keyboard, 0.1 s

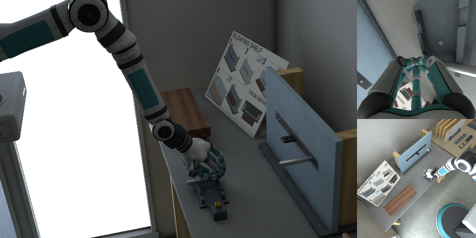R 44 951 1443, 63 77 12, -42 20 88, 7, tips 0 -11 147, 11 -4 147, 7 9 147, -7 9 147, -12 -4 148. Base. Camera 1002, -4 46 89, 100 9 0

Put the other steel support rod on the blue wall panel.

> a11 r6 s2 l2 z12 thumb 0 -3 -1 index 3 -1 0 middle 2 3 0 ring -2 3 0 little -4 -2 0
